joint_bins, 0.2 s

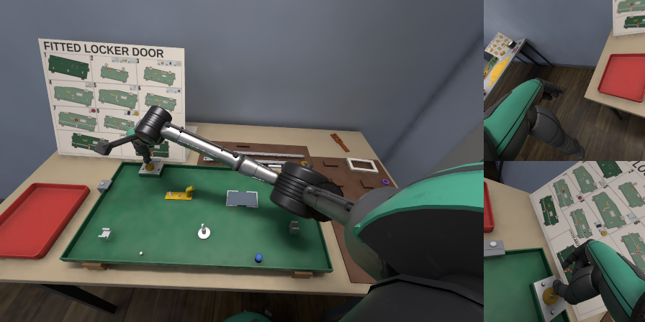R joints 54 15 -48 83 20 -67 33, 632 -18 73, 14 3 -99, 96 23 14, 13, tips 19 30 123, 15 73 125, 6 43 74, -10 40 66, -22 40 59. L joints 70 106 -49 131 78 -73 51, 400 400 259, 1 -1 -100, -94 -34 0, 96, tips 15 12 123, 21 -106 124, 4 -106 125, -13 -107 122, -28 -104 102. Torso joints 266. Base. Head -30 40. Camera 119 -41 498, 60 -38 -70, -49 -87 5

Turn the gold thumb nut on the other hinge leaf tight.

124 132 128 137 127 125 130 50 124 126 128 128 128 128 128 128 128 128 128 128 128 128 128 128 128 127 127 128 129 127 255 128 128 128 128 128 128 128 128 128 128 128 128 128 128 128 128 128 128 128 128 128
